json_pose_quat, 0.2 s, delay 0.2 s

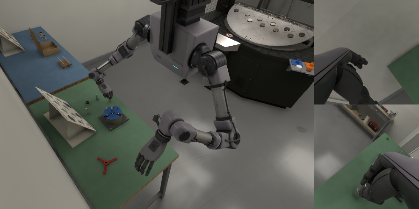R 191 -499 56, -1 3 -100, -17 98 3, 6, tips 15 35 124, 21 56 126, 5 57 125, -11 40 64, -27 38 58. L 440 270 409, 0 0 -100, -100 0 0, 96, tips 15 12 123, 26 -105 124, 5 -106 125, -16 -106 122, -40 -102 103. Base. Camera 722 572 1193, -49 -48 -72, -74 68 5
{"right": {"position": [0.191, -0.499, 0.056], "rotation": [0.002, 0.085, -0.996, -0.017], "gripper": 0.006, "thumb": [0.015, 0.035, 0.124], "index": [0.021, 0.056, 0.126], "middle": [0.005, 0.057, 0.125], "ring": [-0.011, 0.040, 0.064], "little": [-0.027, 0.038, 0.058]}, "left": {"position": [0.440, 0.270, 0.409], "rotation": [0.000, 0.707, -0.707, 0.000], "gripper": 0.096, "thumb": [0.015, 0.012, 0.123], "index": [0.026, -0.105, 0.124], "middle": [0.005, -0.106, 0.125], "ring": [-0.016, -0.106, 0.122], "little": [-0.040, -0.102, 0.103]}, "base": [0.000, 0.000, 0.000]}

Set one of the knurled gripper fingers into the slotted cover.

{"right": {"position": [0.192, -0.497, 0.078], "rotation": [0.002, 0.090, -0.996, -0.017], "gripper": 0.000, "thumb": [0.016, 0.050, 0.120], "index": [0.020, 0.047, 0.123], "middle": [0.005, 0.049, 0.122], "ring": [-0.011, 0.040, 0.060], "little": [-0.027, 0.038, 0.054]}, "left": {"position": [0.440, 0.269, 0.410]}}
